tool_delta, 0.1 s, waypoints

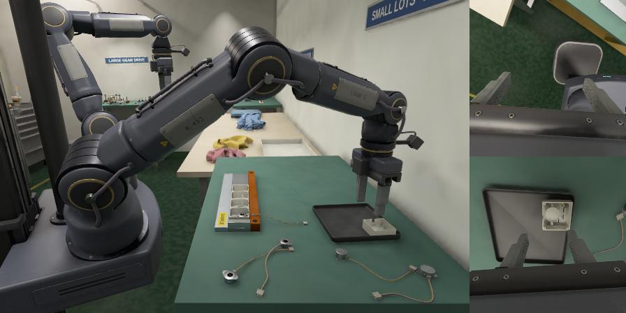R 308 305 596, 0 100 0, 19 0 -98, 59. L -255 76 1060, 0 100 0, 39 0 -92, 110. Base. Camera 1259, -1 29 96, 100 2 0

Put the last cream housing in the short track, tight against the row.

R518517506499500511500 L500499500 B500500500
